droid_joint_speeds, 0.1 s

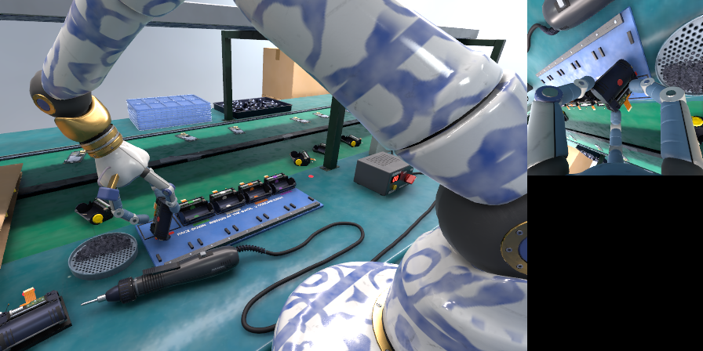R joints -29 48 -4 79 -18 69 4, 541 141 87, -6 -41 -91, 85 45 -26, 60, tips 0 -42 147, 27 16 145, -34 21 147. Torso joints 479. Base. Camera 41 283 399, 69 -57 -44, -63 -78 3

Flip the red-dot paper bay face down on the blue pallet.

[0.47, -0.16, 0.22, 0.14, 0.37, -0.41, -0.37, 0.69, 0.000, 0.000, 0.000, 0.000, 0.000, 0.000, 0.000, 0.000, 0.000, 0.000, 0.000, 0.000, 0.00]
